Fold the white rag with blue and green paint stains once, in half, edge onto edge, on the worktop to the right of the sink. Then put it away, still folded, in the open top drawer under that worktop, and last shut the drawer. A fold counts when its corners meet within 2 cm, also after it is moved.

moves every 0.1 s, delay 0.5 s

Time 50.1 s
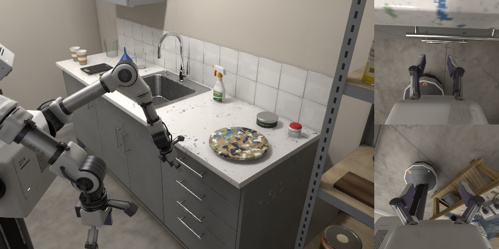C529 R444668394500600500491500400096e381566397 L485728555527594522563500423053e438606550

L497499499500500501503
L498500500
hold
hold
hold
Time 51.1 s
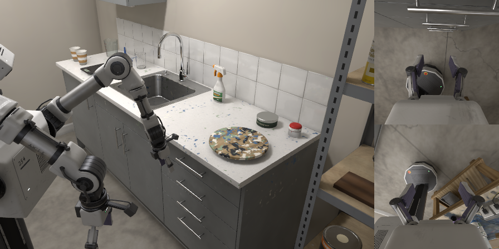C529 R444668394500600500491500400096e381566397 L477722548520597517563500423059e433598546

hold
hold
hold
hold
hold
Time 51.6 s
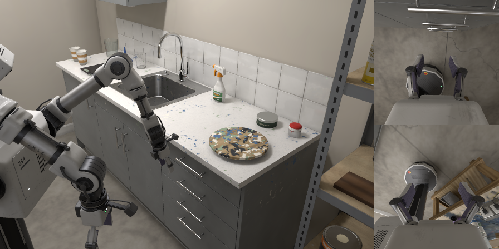C529 R444668394500600500491500400096e381566397 L477722548520597517563500423059e433598547

done
